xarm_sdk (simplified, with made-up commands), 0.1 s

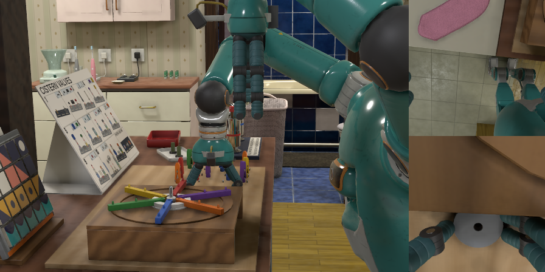R 416 -151 28, 0 -1 -100, 100 4 0, 46, tips 0 -31 146, 12 31 146, -12 32 146. L 345 296 324, 0 0 -100, 0 -100 0, 126, tips 0 75 145, 12 -74 147, -12 -74 147. Base. Camera 353 1223 466, 6 -98 -20, -100 -6 -2
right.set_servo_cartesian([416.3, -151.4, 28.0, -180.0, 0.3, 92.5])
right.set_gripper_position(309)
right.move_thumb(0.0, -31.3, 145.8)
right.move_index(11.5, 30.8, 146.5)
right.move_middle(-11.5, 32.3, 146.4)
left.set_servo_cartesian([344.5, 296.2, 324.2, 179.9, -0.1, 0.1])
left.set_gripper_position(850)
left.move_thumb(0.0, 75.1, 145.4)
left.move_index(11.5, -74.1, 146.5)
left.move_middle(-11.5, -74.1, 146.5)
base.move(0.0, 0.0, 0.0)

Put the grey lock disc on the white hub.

right.set_servo_cartesian([415.9, -151.5, 27.3, -179.8, 0.4, 92.5])
right.set_gripper_position(188)
right.move_thumb(0.0, -19.3, 142.7)
right.move_index(11.5, 23.7, 144.6)
right.move_middle(-11.5, 23.4, 144.8)
left.set_servo_cartesian([344.5, 296.2, 324.3, 179.9, -0.1, 0.1])
